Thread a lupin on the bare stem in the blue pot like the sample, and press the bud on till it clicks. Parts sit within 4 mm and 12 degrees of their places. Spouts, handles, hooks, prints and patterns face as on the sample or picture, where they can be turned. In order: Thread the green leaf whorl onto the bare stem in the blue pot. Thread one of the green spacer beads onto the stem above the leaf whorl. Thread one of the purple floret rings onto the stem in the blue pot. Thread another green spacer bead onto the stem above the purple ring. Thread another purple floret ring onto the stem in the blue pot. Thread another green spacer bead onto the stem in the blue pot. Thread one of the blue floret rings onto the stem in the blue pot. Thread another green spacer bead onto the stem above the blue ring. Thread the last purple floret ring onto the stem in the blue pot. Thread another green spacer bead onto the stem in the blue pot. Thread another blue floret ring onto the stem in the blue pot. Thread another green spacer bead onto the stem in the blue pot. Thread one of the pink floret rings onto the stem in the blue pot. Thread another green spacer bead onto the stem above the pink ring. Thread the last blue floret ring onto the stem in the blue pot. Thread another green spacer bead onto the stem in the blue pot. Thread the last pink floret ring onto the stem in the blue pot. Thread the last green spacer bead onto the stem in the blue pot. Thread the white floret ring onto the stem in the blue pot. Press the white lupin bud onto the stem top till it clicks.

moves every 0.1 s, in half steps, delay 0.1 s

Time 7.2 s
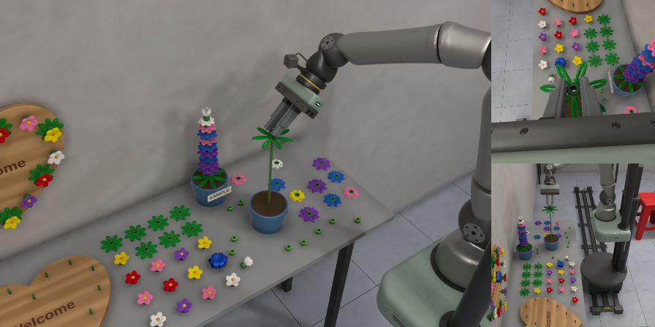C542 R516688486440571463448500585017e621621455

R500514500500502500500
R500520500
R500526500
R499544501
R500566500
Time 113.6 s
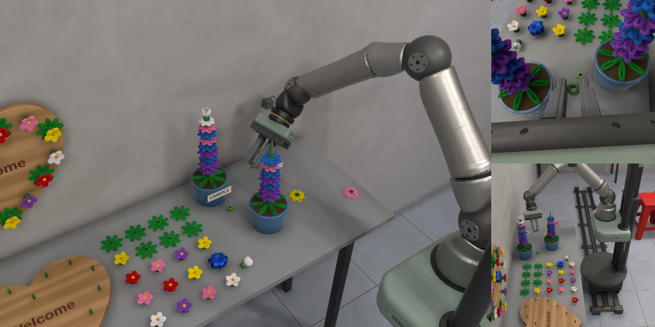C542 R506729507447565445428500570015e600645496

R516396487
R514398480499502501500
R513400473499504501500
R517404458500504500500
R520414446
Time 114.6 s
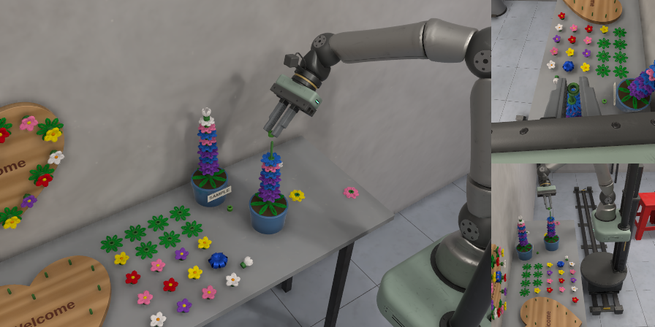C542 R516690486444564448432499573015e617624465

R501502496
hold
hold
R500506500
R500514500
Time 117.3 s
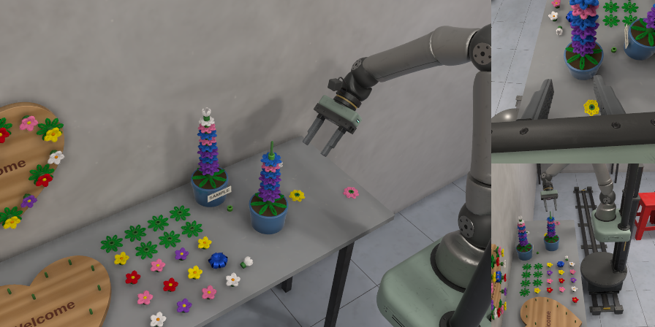C542 R548717504445567450433500574051e622625472

R568572520501500496500
R564574518503500497500
R561578516503502497500e514520548
R558580516503502497500
R554580514503500497500
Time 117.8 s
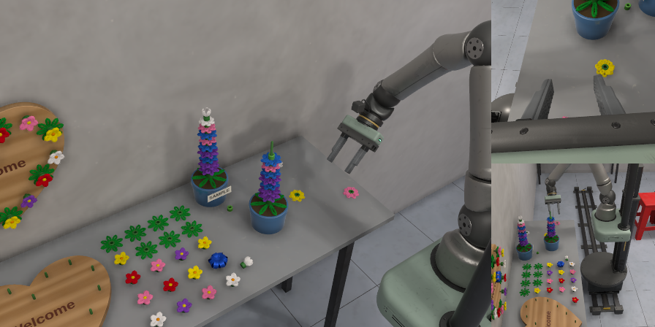C542 R566737509445569452434500575051e625630483

R544576510501500496500
R533566507
R518546504501500499500
R508528503
R501514501
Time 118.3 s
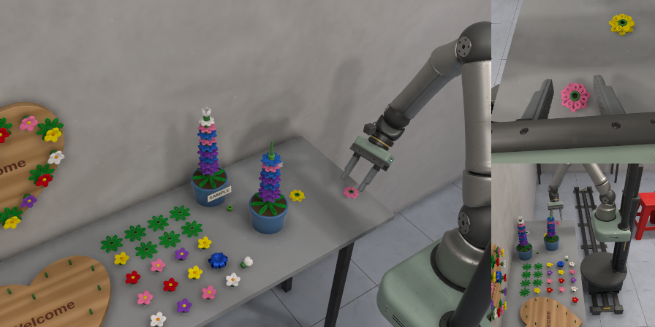C542 R577756512447570453434500575051e627637496

hold
hold
R500498500
hold
hold
R500510500
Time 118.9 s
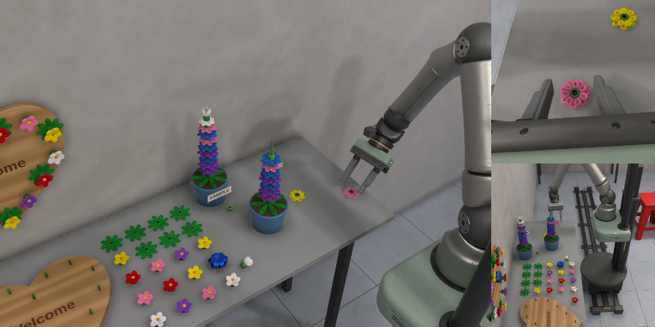C542 R577758512447571453434500575051e627638498

R500520500
R500522500
R500518500
R500512500
R500506500500500500489
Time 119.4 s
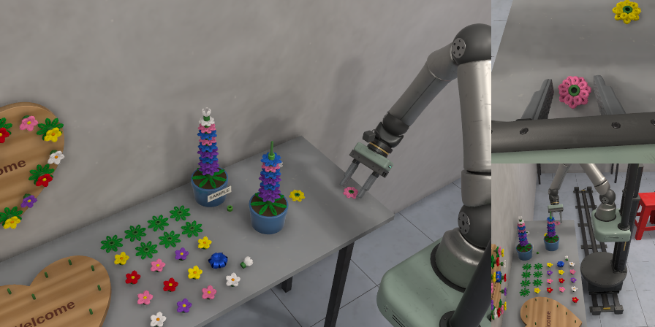C542 R577762512447571453434500575051e626640501

hold
R500498500
hold
R500496500
R497484500500500500494
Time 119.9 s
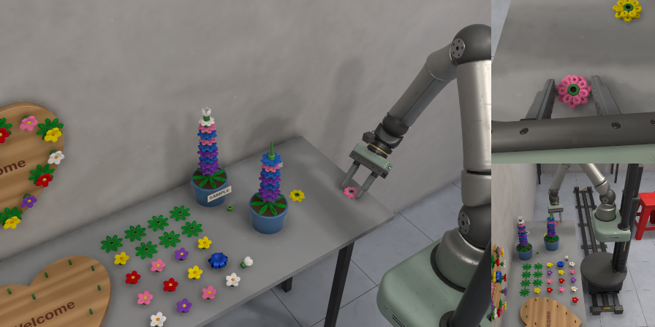C542 R577762512447571453434500575045e626641501

R492466497
R477438489
R463416480
R452408475
R445410473
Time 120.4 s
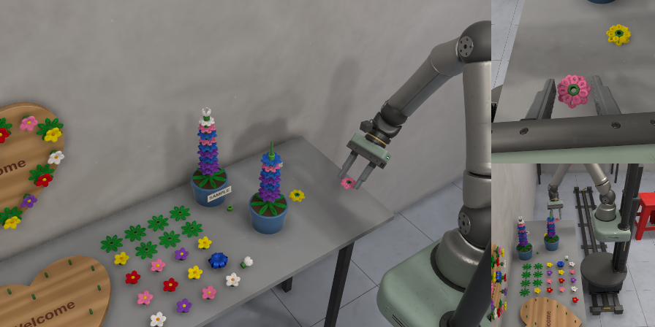C542 R572749510447571454434500575045e626633490

R441412472500498500500
R438412472
R436414470499498501500
R438416472
R436416473
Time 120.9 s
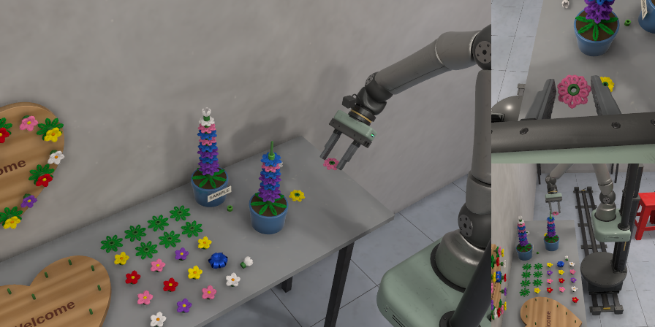C542 R556724502448571453433500575045e624625471

R434414473
R432416472500498500500
R431420470
R428424470
R422432470500500503500
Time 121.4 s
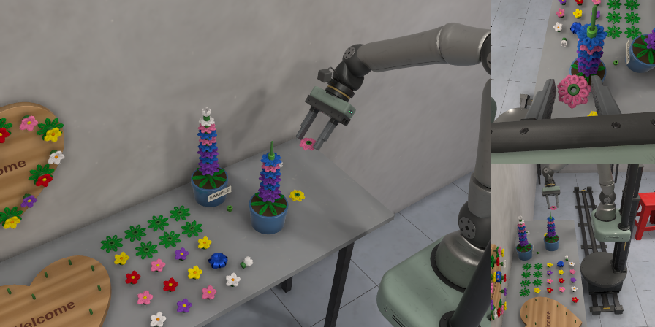C542 R537701494449571452432501574045e623622461

R421452472
R426472472
R445490479
R466500486
R486502494
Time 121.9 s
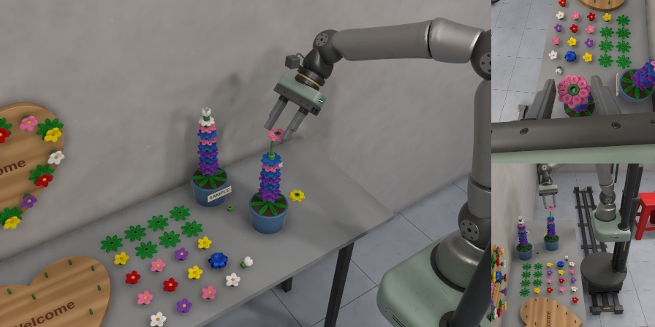C542 R518690486448571452432500574045e618623462

R499500499500498500500
R500500500
hold
R500502500
R501508499
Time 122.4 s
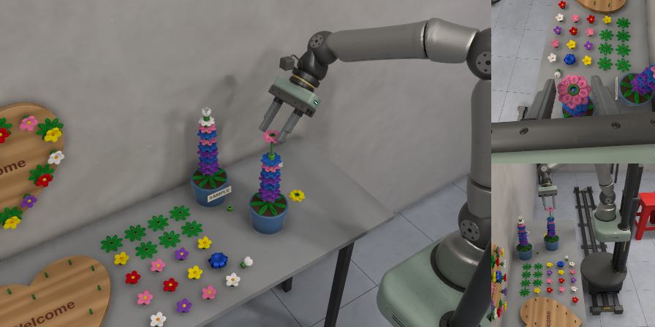C542 R516690485448571452432500573045e617624463

R501514499
R500518500
R499522501
R500534500
R501544499
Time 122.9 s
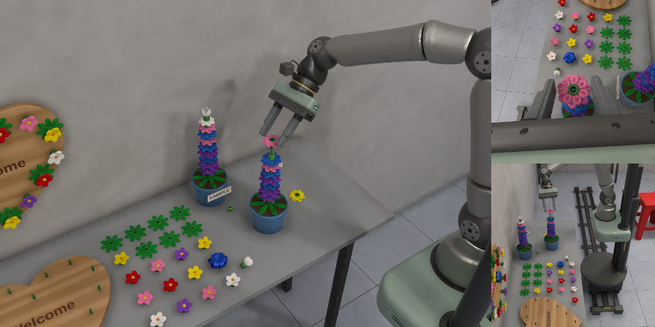C542 R516694485448571452432500573045e617624464

R500538500
R500524500500502500510
R500512500
hold
hold
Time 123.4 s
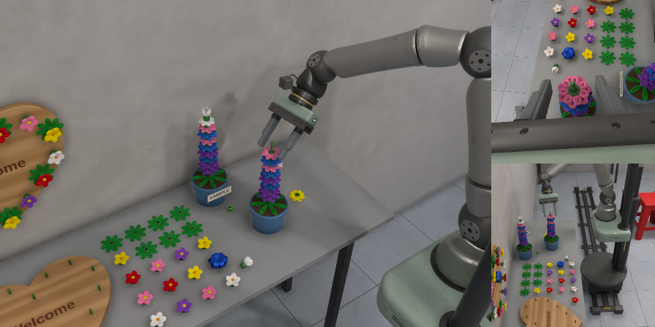C542 R516702485448571452432500574055e615625467

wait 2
R500496500
R500488500e503490506
R500478500e501478507
R500468503e499466504
R500458500e497460500
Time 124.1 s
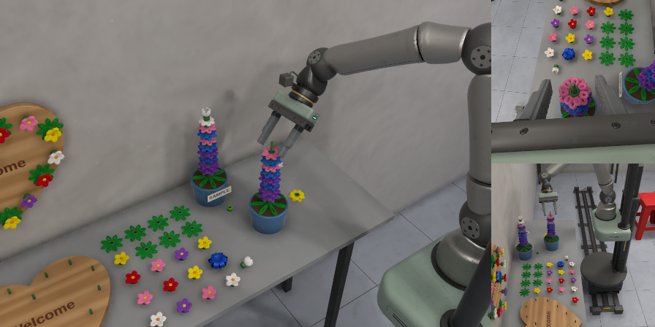C542 R516699485448571452432500574055e616622467

R500450500e500458497
R500452500e500460497
R500458500e500460500
R500460500e499460501
R500460500e499460501
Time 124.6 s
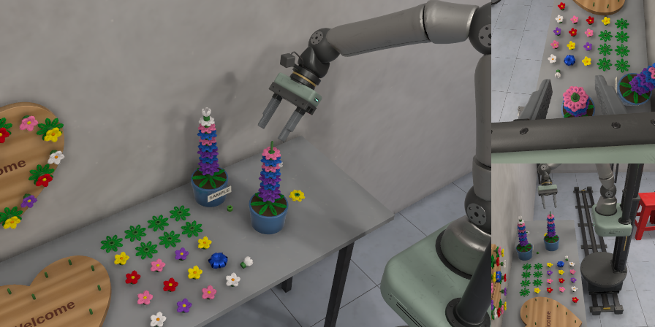C542 R516687485448571452432500574055e616611467

R500458500e500460500
R500458500e500460500
R500462500e499460501
R500462500e499460501
R500462500e499460501
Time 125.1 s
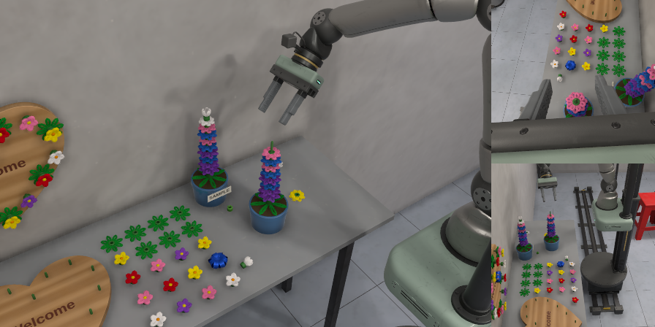C542 R516675485448571452432500574055e616600467

R501458499e500460500
R500460500e500460500
R500460500e499460501
R500460500e499460501
R500460500e499460501
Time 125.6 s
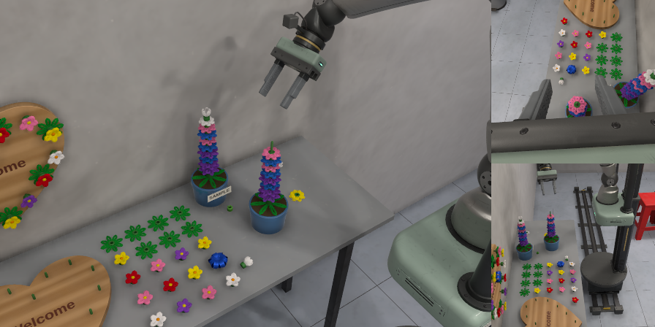C542 R516664485448571452432500574055e616588467

R500464500e497460503
R500474500e497462506
R500486500e497478503
hold
hold
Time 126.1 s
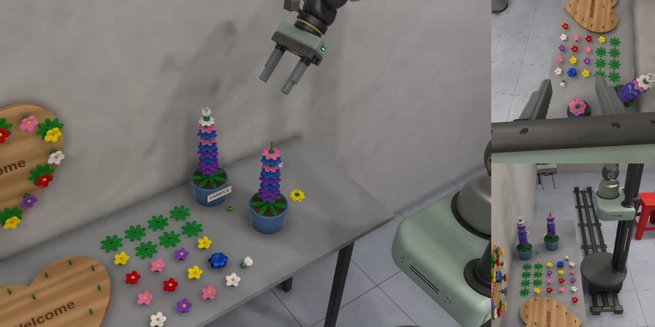C542 R516656485448571452432500574055e616578467

R500498500
hold
hold
R493500504503494497471
R482504510504488496500
R470510516508480492500
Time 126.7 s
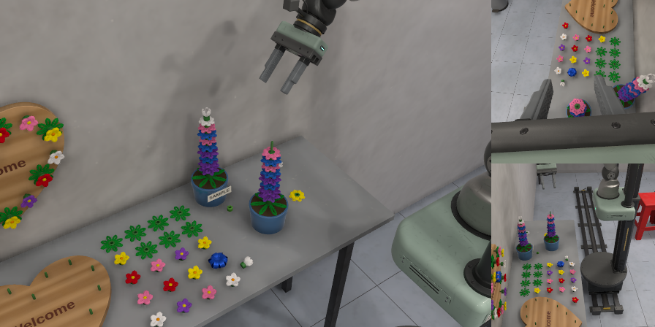C542 R515656485449572452431500572037e615579468

R465514518511474489500
R463518520514470489500
R465522518517468489500
R467522516517468489500
R472524514517468492500
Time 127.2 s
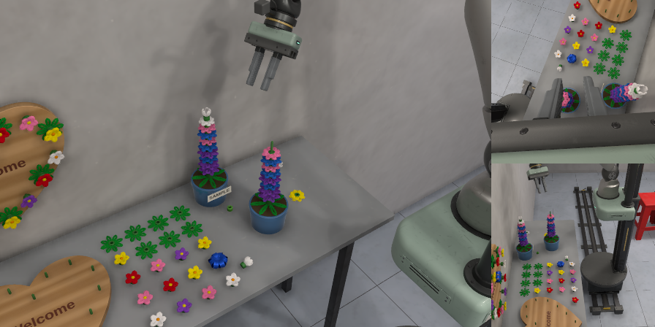C542 R506660490469581450415500553026e601587479

R476526513518470493500
R480526511518470493500
R479528510518468493500
R482530510518468496500
R484532507520468497500
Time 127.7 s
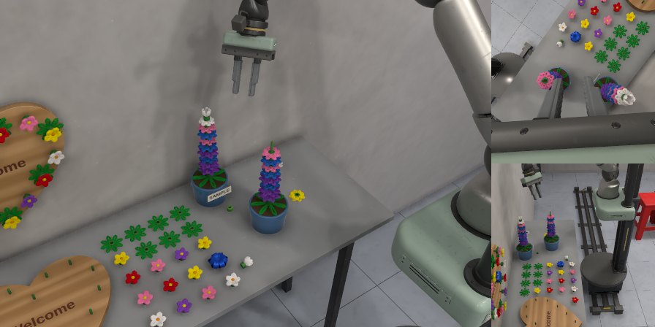C542 R499668494490591459403500525026e587597483

R486532506520468497500
R484532507520468500500
R487532507520470500500
R489532506521470501500
R489536506520468503500
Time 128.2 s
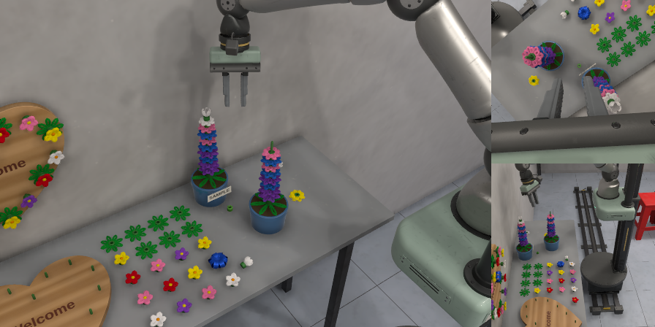C542 R495677496502597476400500494026e578602481

R490538504518468504500
R493538504518468504500
R493540501520468506500
R493542501518470507500
R494544503517470508500
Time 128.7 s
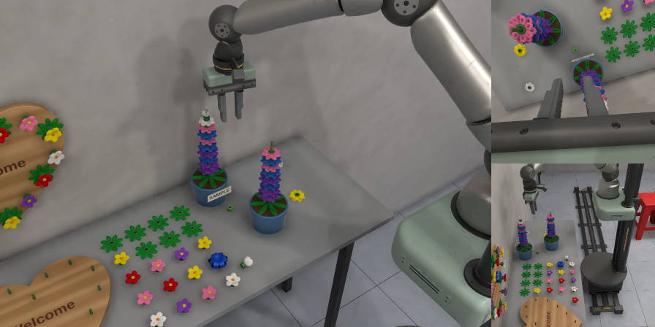C542 R493687497502600495407500464026e575603478

R494548503514472508500
R496560501510482507500
R499574501506492503500
R499584501e479530516
R500586500
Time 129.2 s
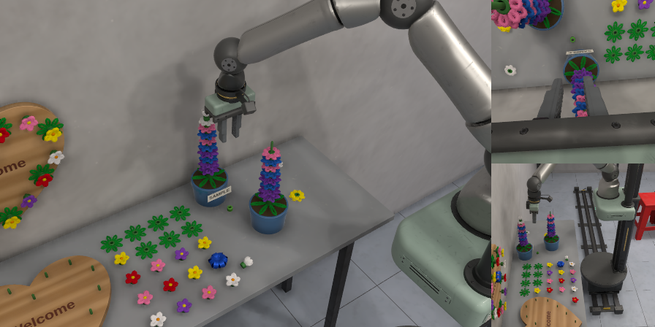C542 R492703497496600506416500446026e573605477

R500588500
R500588500
R500588500
R500586500
R500586500
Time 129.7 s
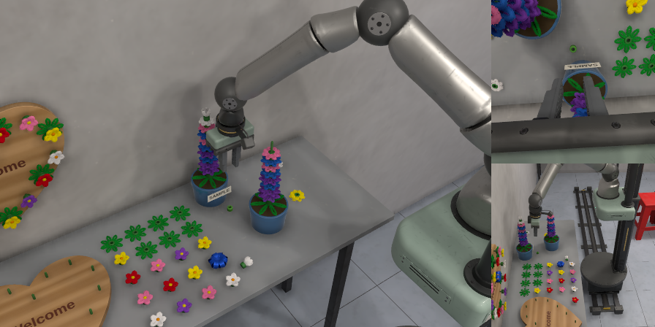C542 R491728498497600506416500446026e565616481

R500584500
R501572499
R501560499
R500554500
R499552501
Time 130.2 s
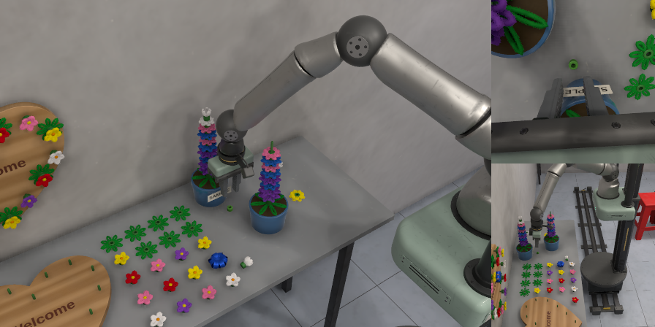C542 R492749497497600506416500446026e558628482

R500542500
R500528500
R500514500
hold
hold
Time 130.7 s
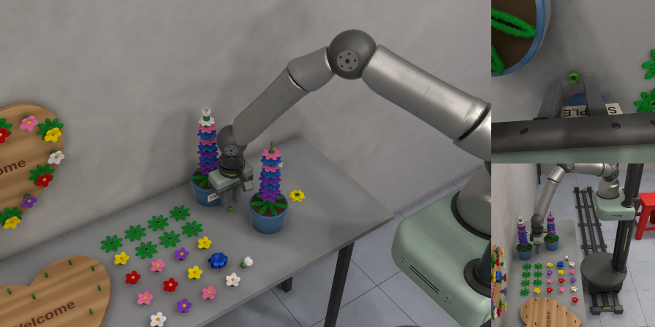C542 R492759497496600506416500446026e555635483

hold
R500510500
R500520500
R499522501
R497518500
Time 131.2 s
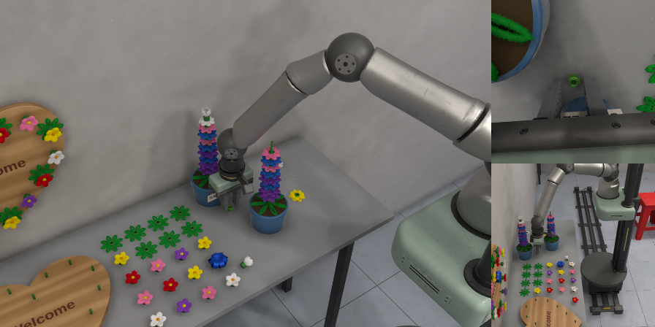C542 R492762497497600506416500446026e555637483

R500512500
R500506500500500500485
R500500500
R500498500
hold
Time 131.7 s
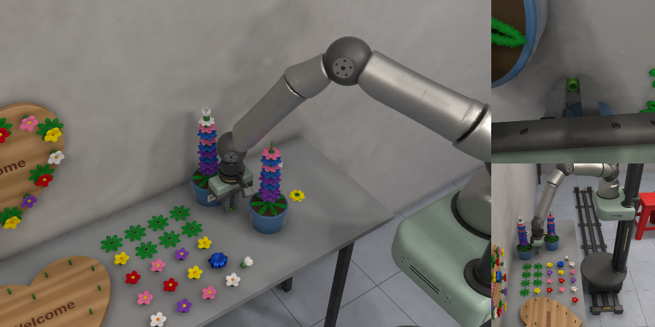C542 R491764497497600506416500446015e554639483

R500496500500500500495
R500482500
R500464500e514474506
R501440499
R500418500
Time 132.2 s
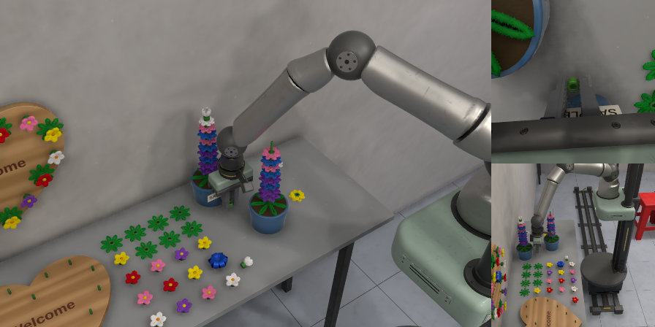C542 R492758497496600506416500446015e555636483

R500408500
R501410499
R500410500
R500410500
R500410500
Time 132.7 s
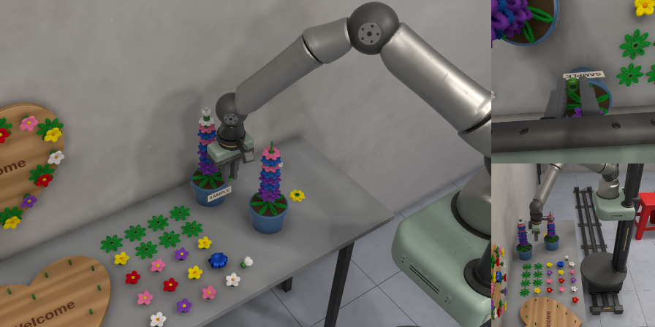C542 R492733497496600506416500446015e563620481

R500410500
R501408501
R504404499500502500500
R517400492500504500500e544448487
R535402484500510500500
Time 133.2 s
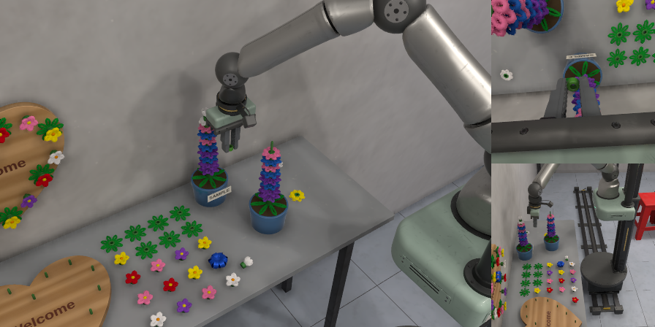C542 R492707497496600506416500446015e572607478

R559418477499522499500
R576440466499530499500
R581470465500528500500
R578494468500522500500
R557506477499512499500
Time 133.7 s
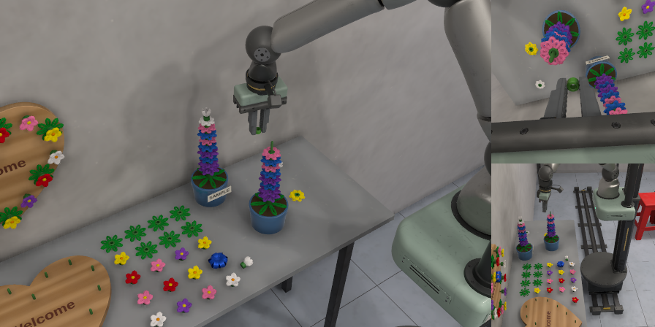C542 R511690489497600507406499466015e589589469

R534506486499506499500
R514506494
hold
hold
hold
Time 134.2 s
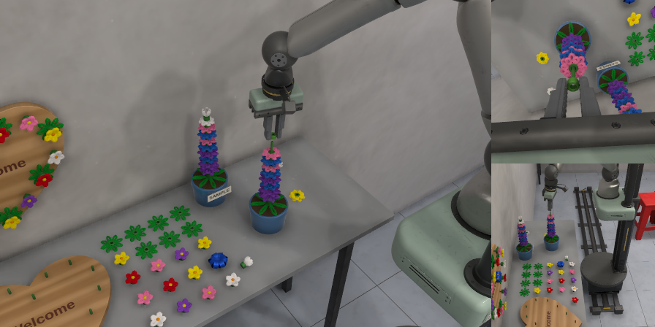C542 R517692487498600506405500470015e594586466

R500506500497498500500
R499514499494498500500
R500518500
R500518500
R501526499
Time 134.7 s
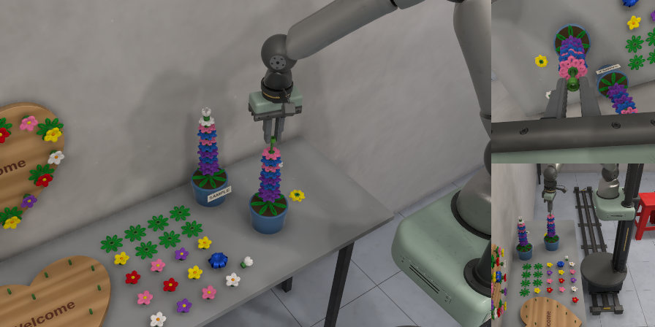C542 R517695487498600504405499469015e593587468

R500534500
R500530500
R500518500500500500511
R500508500
hold
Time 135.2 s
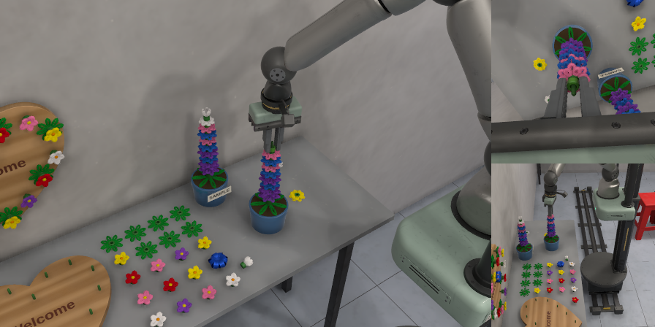C542 R517701486498600504405499469025e590589469

hold
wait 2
R496496516500502500520
R490494538
R489502568500504500500
R489514591500508500500
